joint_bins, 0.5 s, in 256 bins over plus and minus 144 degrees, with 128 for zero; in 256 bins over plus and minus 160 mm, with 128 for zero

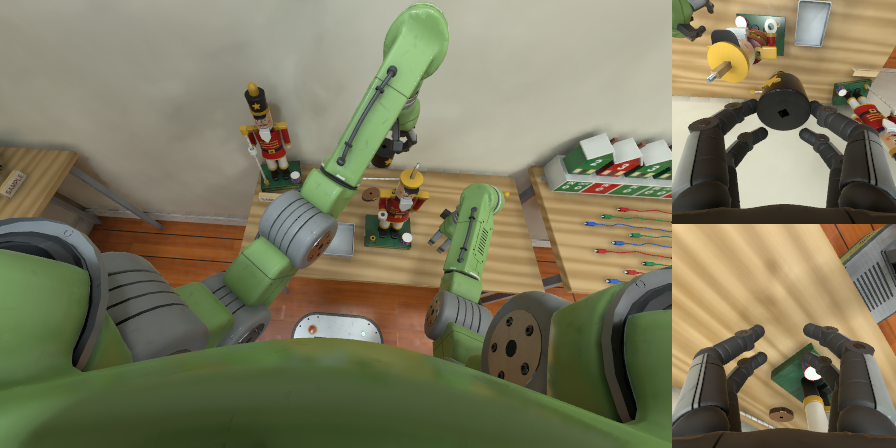R joints 20 -21 57 57 38 -114 -121, 436 -325 110, 0 0 -100, -76 65 0, 43, tips 18 -29 147, 18 30 147, -18 29 147, -18 -29 147. L joints -35 14 76 39 65 -164 16, 523 -73 447, 24 1 -97, -3 100 0, 52, tips 18 33 147, 18 -35 147, -18 -27 146, -18 27 146. Torso joints 786. Base. Camera 94 3 891, 43 4 -90, 8 -100 0

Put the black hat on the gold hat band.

128 128 128 128 128 128 128 86 128 128 128 128 128 128 128 128 128 128 128 128 123 139 119 128 132 129 112 73 128 126 128 128 130 127 128 131 128 128 125 128 128 128 128 128
